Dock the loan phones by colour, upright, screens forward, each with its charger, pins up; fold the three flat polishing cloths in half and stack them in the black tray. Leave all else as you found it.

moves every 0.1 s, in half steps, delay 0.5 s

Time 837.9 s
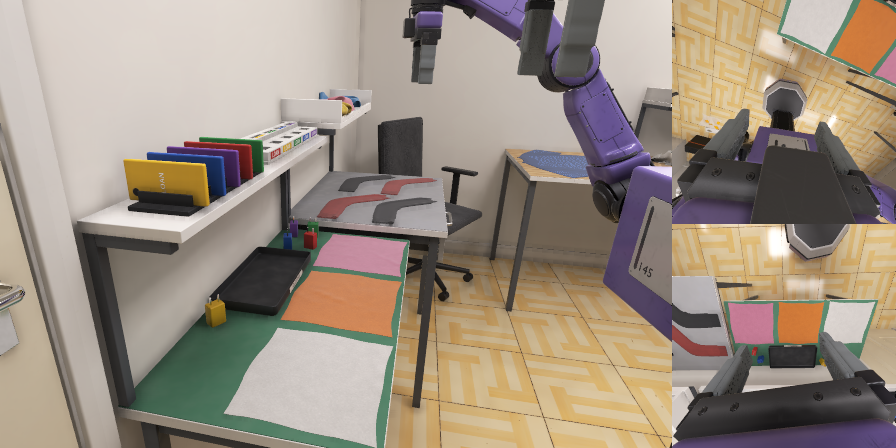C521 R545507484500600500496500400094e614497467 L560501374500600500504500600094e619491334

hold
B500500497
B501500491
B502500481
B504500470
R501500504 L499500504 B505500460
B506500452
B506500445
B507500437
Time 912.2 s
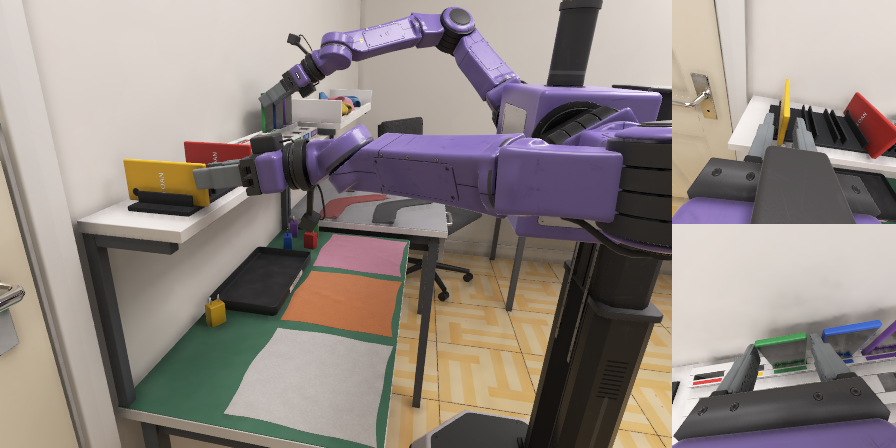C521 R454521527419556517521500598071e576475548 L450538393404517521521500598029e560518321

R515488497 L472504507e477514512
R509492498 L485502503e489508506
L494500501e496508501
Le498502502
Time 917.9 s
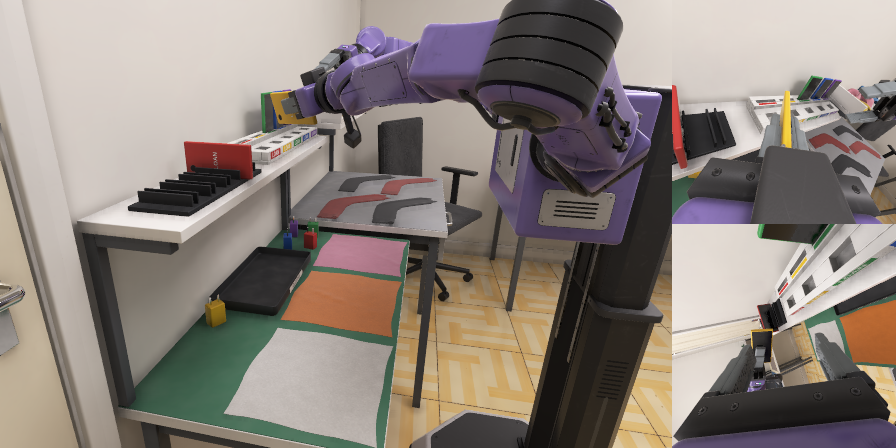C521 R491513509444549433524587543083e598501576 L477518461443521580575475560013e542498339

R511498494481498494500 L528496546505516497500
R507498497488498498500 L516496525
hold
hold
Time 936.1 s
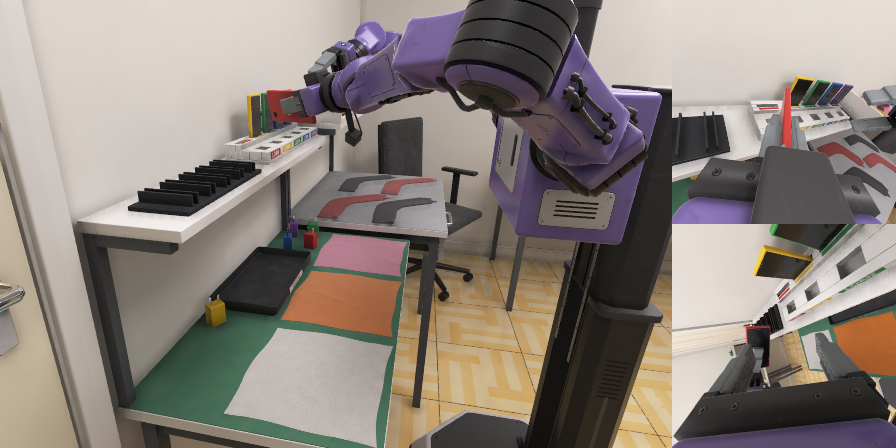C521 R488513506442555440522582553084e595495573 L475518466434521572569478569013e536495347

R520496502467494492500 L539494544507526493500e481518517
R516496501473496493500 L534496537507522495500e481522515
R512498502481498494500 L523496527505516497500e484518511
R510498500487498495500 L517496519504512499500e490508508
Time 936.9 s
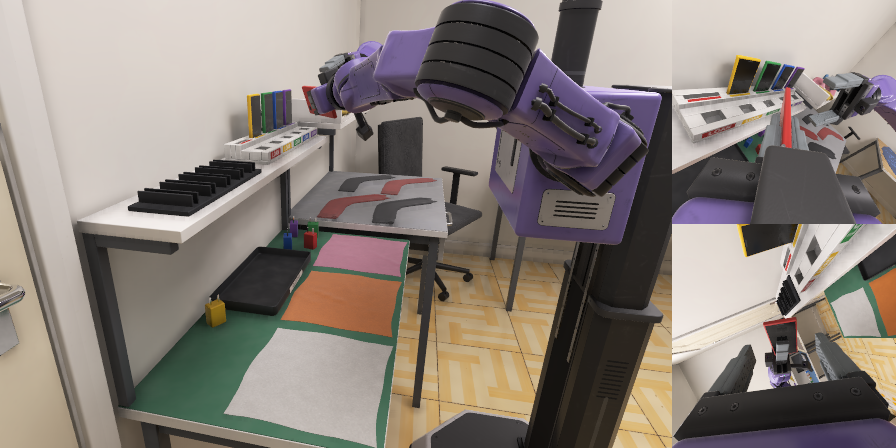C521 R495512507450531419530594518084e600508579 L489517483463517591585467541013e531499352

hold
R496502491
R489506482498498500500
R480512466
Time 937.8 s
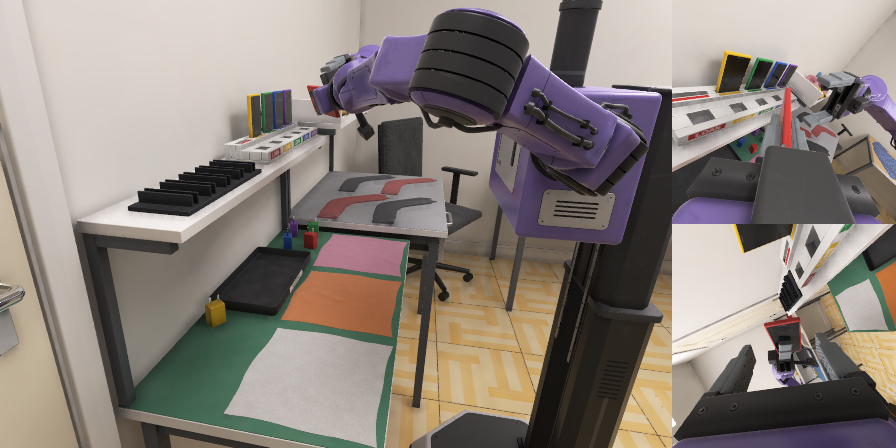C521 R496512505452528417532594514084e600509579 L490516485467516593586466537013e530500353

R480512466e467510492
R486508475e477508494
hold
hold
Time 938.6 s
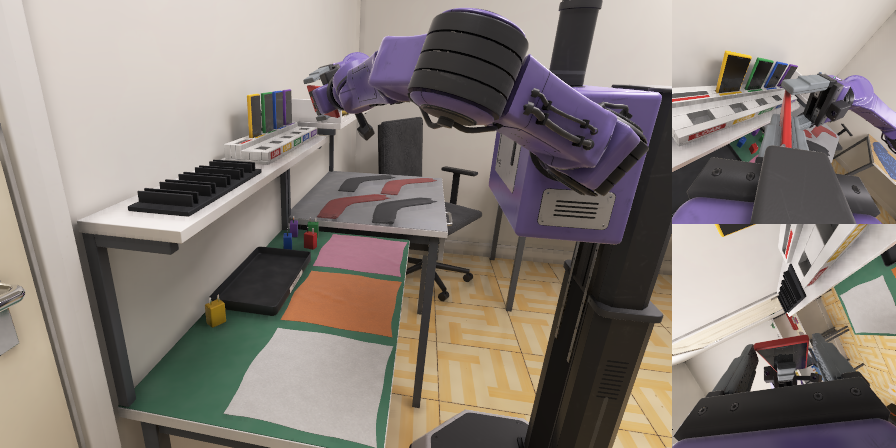C521 R486517490453528416532594514077e586509575 L490517485467516593586466537013e530500353

R500498500500500500460
R500498500500500500460
R500498500500500500460
R500500500500500500490
R500500500500500500490
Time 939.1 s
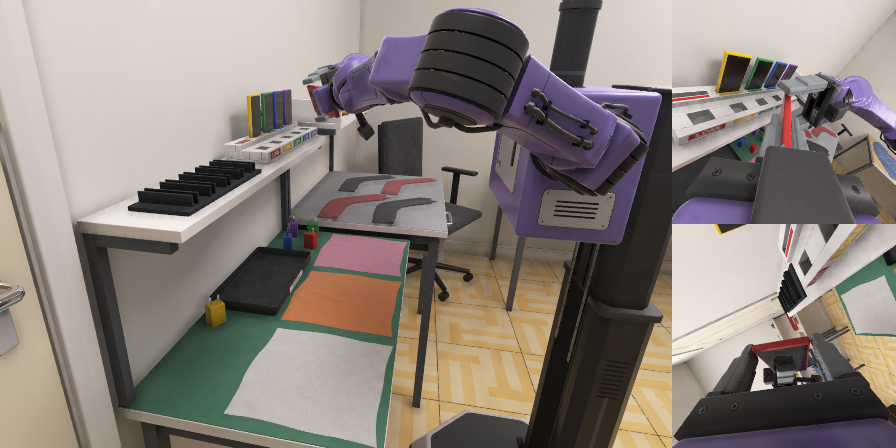C521 R486518490453528416532594514077e586509575 L490517485467516593586466537013e530500353

R500500500500500500490
hold
hold
hold
hold
L500498500500500500519
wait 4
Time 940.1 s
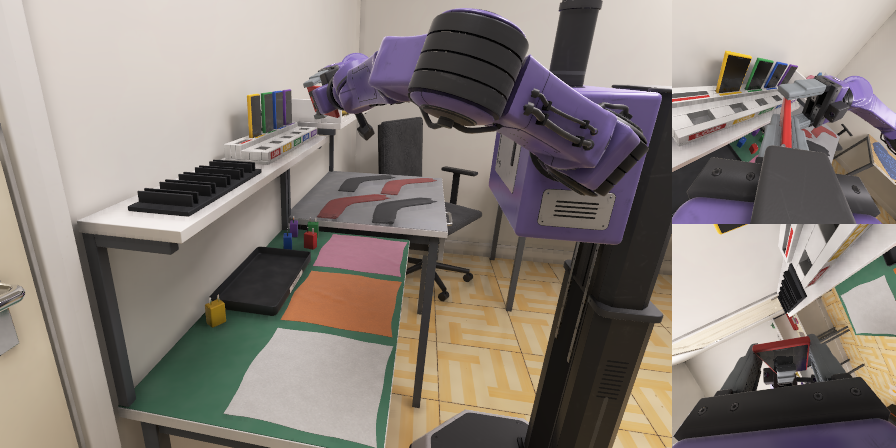C521 R486518490453528416532594514064e585509575 L490516485467516593586465537013e530500353

hold
L506498491
L510496478
L516494458
R502498498 L522490439
L526488426
L530486418
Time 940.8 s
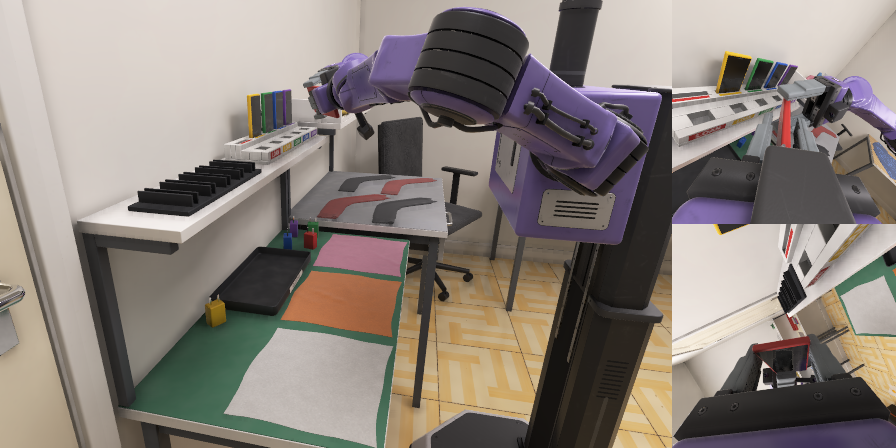C521 R486518490453528416532594514064e585509575 L490516485467516593586465537032e530500353

R498498500504500503500 L523490421498496502500
R492498499509502504500 L512496427493490503504
R484496497519504506500 L493508440487482506500
R479496494529504508500 L475518447480474508500e545464488
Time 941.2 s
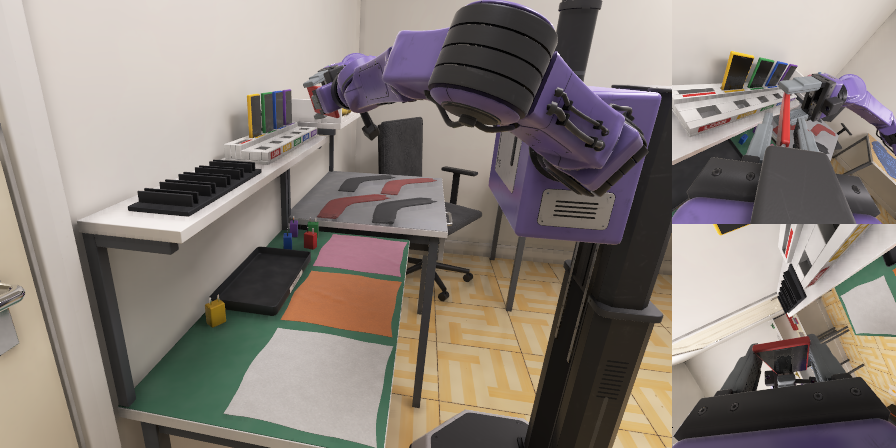C521 R486518490453528416532594514064e585509575 L493515478466516593586466537032e533499348

R473496493537506509500 L462526454478468510500e529466499
R469494492541506512500 L455530457475464512505e517470507
R469492492543506512500 L453530459474464509500e508476514
R467492494543506512500 L453530459473462511503e503474517
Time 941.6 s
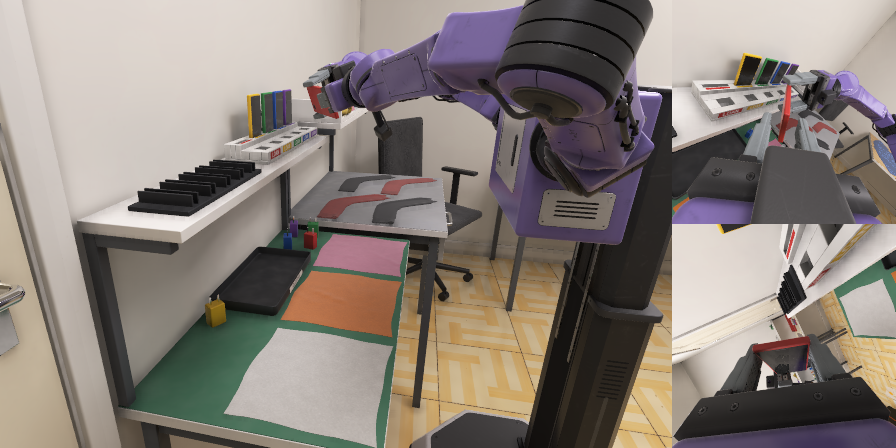C521 R485518489453530417530594517064e585509575 L496514465463517591585467540036e545496337

R469492494544506512500 L455530459473462511500e500472520
R466490496544508514500 L455530457474462509503e498472524
R469490494544508514500 L458530453475464505500e496478522
R469488494542508514500 L463534450476468498500e495486515
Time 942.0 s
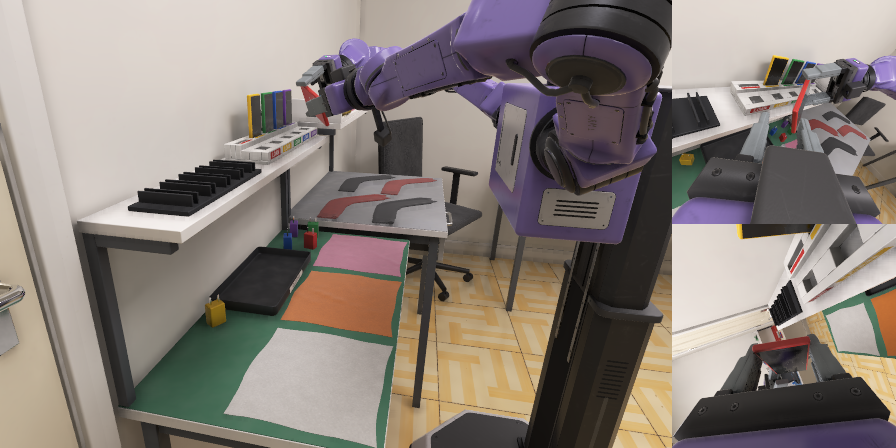C521 R481517488448544426526590535064e582501571 L490518457447525581578478558041e551491336

R469490494544506512500 L470542445476472487500e494494509
R466490496544506512500 L476548443476474475504e497498504
R466490496544506512500 L483554440477478469500
R466488496543508512500 L487554439478480465500e502496502
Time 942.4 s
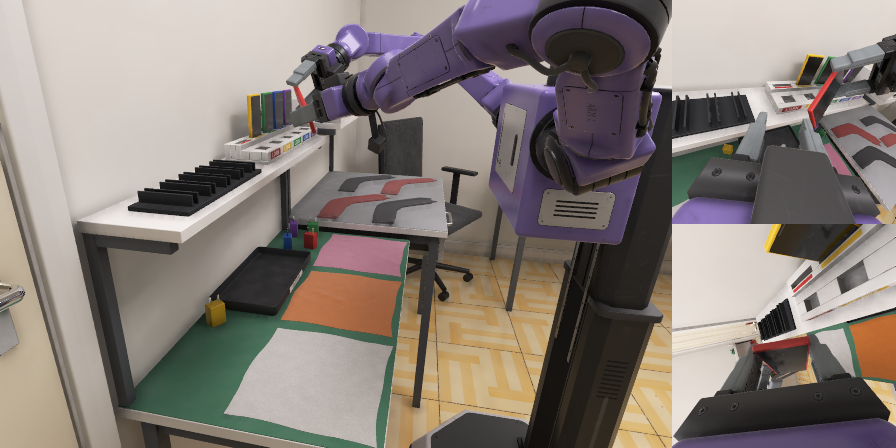C521 R475516487442557441521580556064e579490564 L482523450430533563565492576047e551487339

R468484496543508512500 L489552441480480466500e501492504
R470486496544506512500 L492548446482482466503
R469484494544506514500 L492540456485486471500
R468486496544506514500 L496528467490490480500
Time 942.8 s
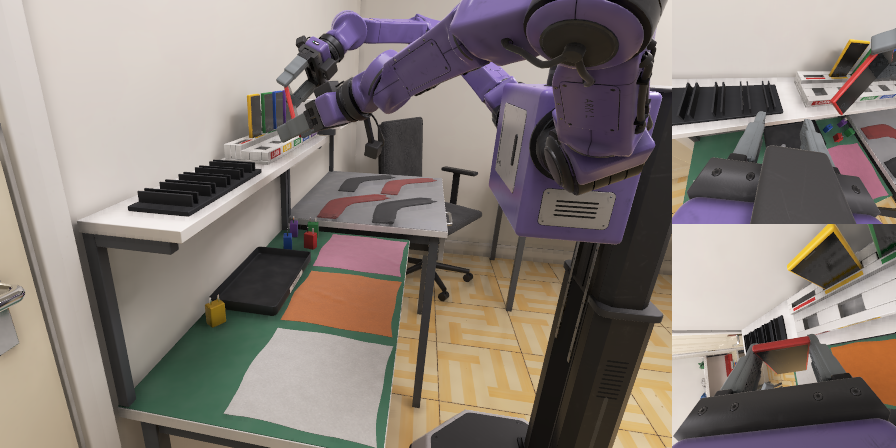C521 R470514486436565459518565574064e577480554 L477530441424546546551499586051e551486340

R469486494544506512500 L497516481494494489500
R469484494544506512500 L500506490497496495500
R469484494544506512500 L501500496498498498500
R468484496542506514500
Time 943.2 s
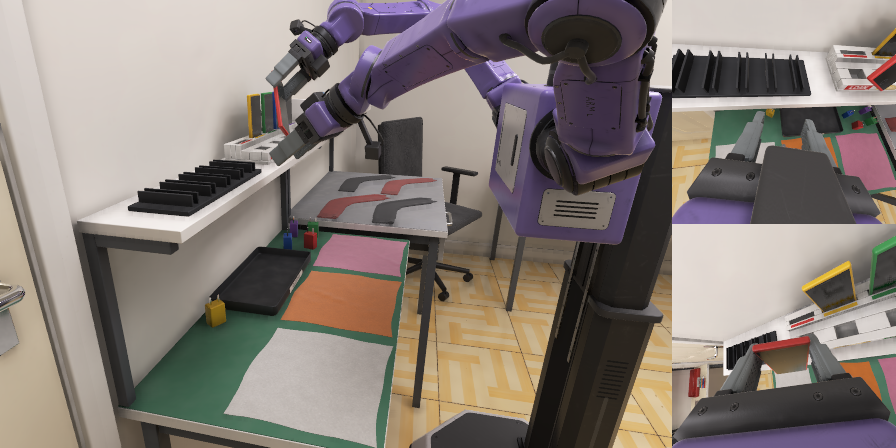C521 R464513486430568479517545587064e575472543 L475539431431565532542500591054e551485341

R466488498539506511500 L500500500
R461494501531506510500
R455504504521504506500
R450510509511502504500
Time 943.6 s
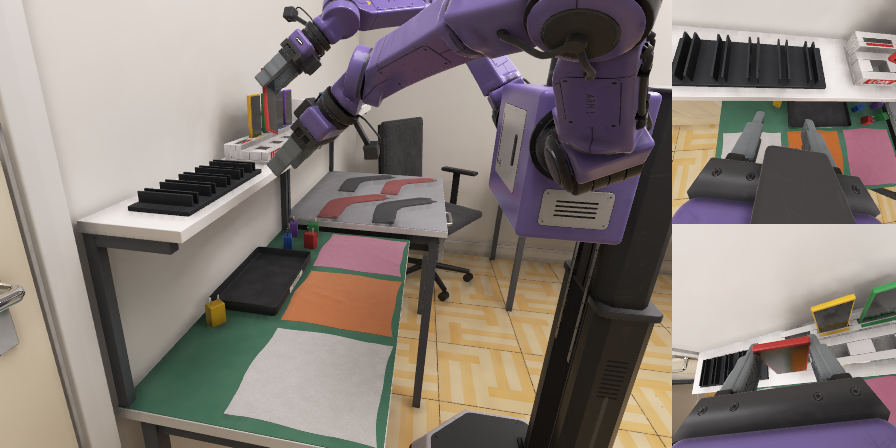C521 R459510485425566498518523596064e573468530 L475542428434570527538500592054e551484341

R449516511506500503500
R455518510
R468520508
R481518505
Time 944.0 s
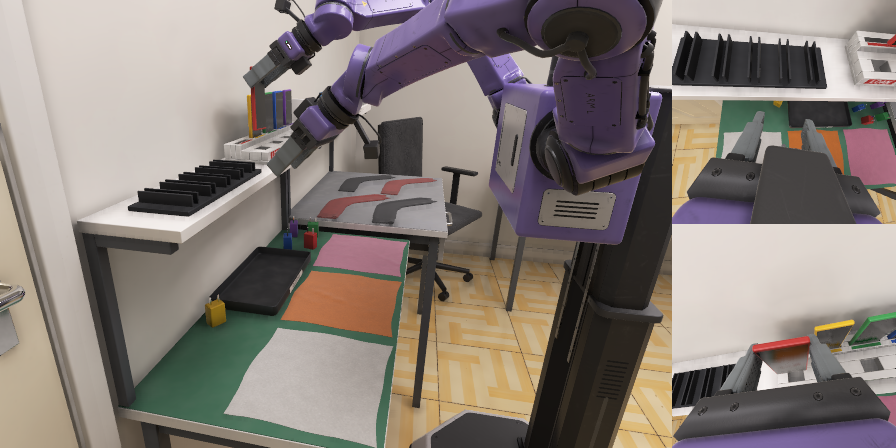C521 R453509485421560514521504598064e570467518 L475542428435571527538500592054e551484342

R491514502
hold
R500504500
hold
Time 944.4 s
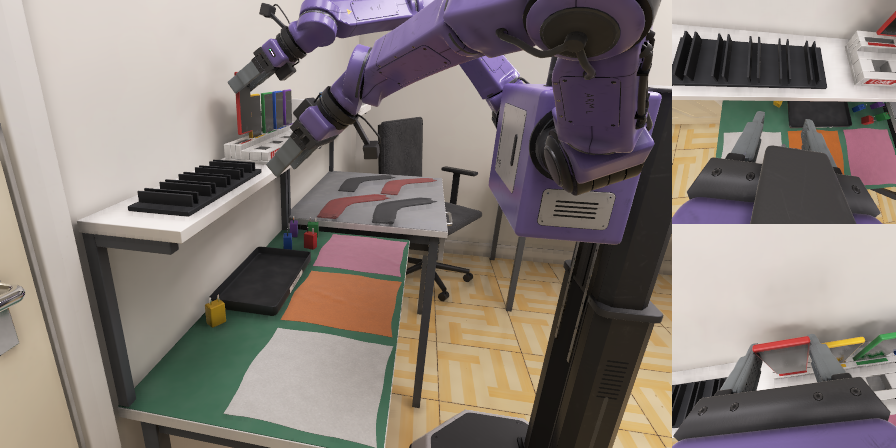C521 R444511486420558517521500598064e564471514 L475542428435571527538500592054e551484342

hold
hold
hold
R500500500
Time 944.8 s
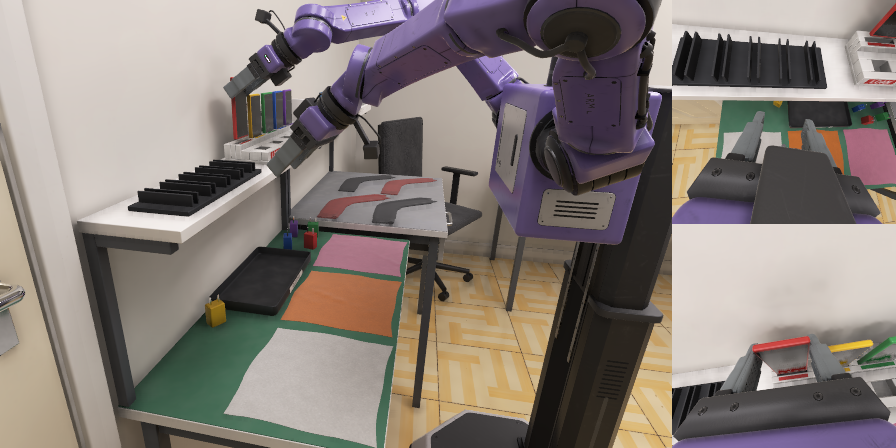C521 R443514487420558517521500598064e562473514 L475542428435571527538500592054e551484342

R500502500
R500504500
R502508500
R502510500
R502512502
R502512502
R500516500
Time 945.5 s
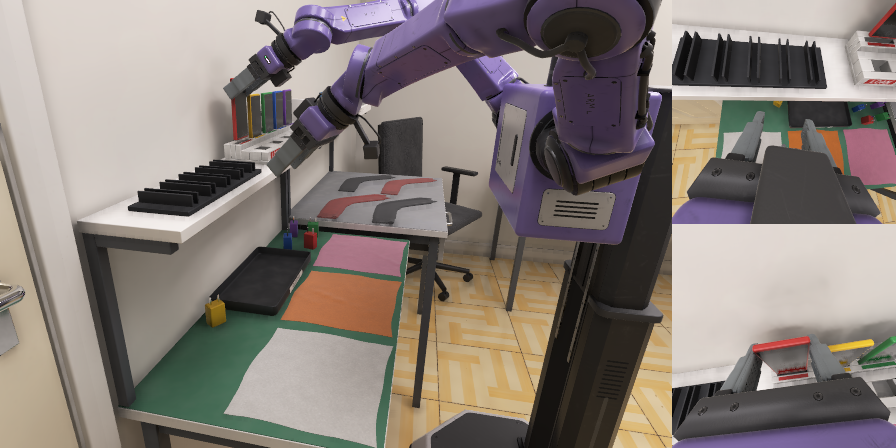C521 R442514486420558517521500598064e561473514 L475542428435571527538500592054e551484342

R500520500
R500524498
R502524500
R502522500e500500492
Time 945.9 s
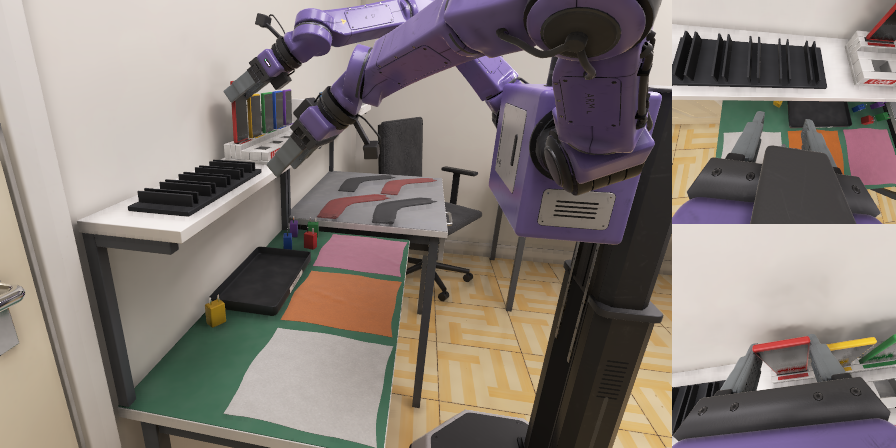C521 R442516486420558517521500598064e561473514 L475542428435571527538500592054e551484342

R502520500
R500516500
R500512500
hold
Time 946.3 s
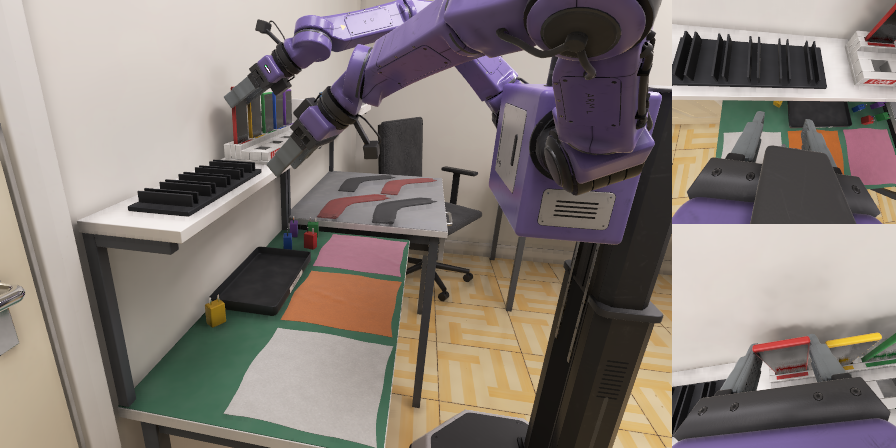C521 R442519487420558517521500598064e561474514 L475542428435571527538500592054e551484342

R502502500
hold
hold
hold
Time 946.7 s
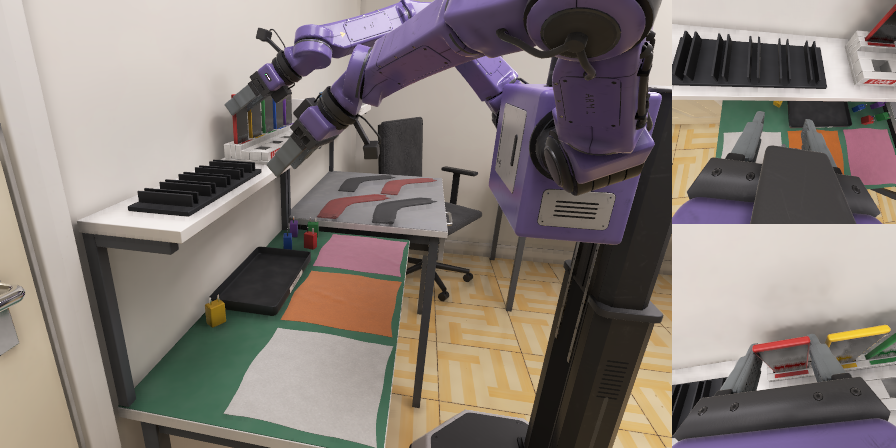C521 R442523487420558517521500598064e561474513 L475542428435571527538500592054e551484342

hold
R500500500500500500510
R500500500500500500507
hold
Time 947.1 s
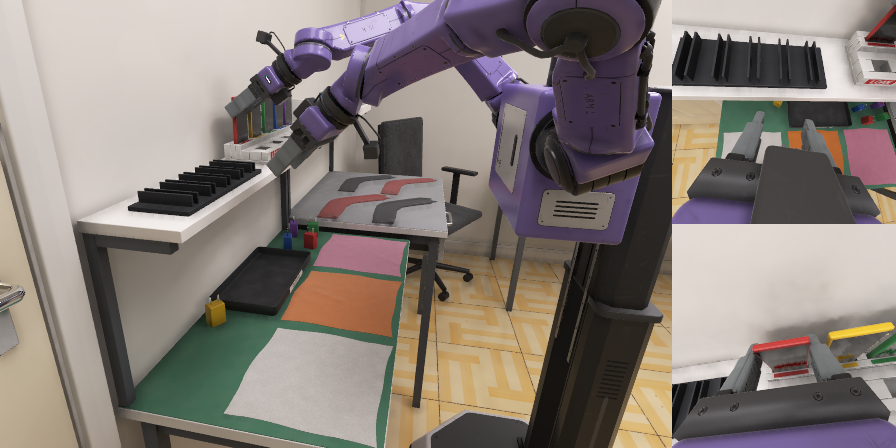C521 R442524487420558517521500598064e561474513 L475542428435571527538500592054e551484342

hold
hold
hold
R504496499
R511492498
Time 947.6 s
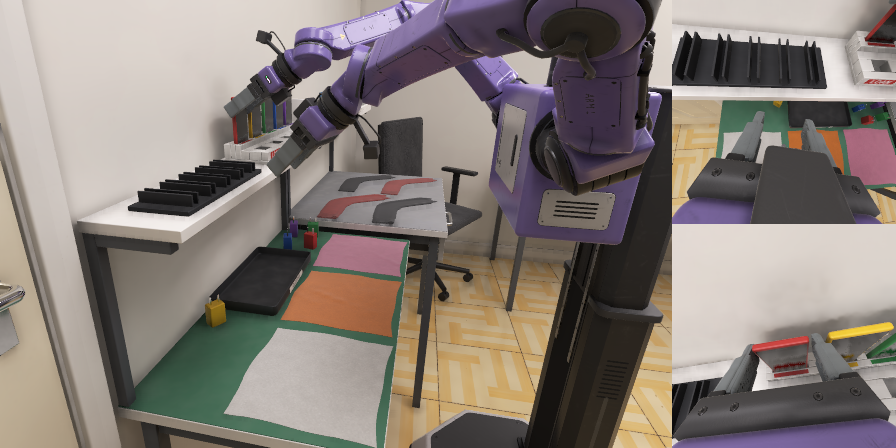C521 R442523487420558517521500598071e561474513 L475542428435571527538500592054e551484342

R521484496
R529480495
R540472493
R548470495500498500500
